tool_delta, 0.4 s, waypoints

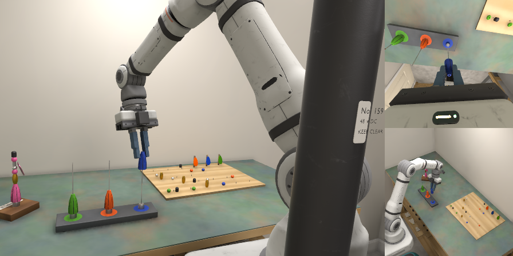R -133 195 741, 21 95 -25, 78 -1 63, 17. Base. Camera 376, 1 15 99, 100 -6 0

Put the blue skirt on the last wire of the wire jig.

R525499572499501498483 B500500500
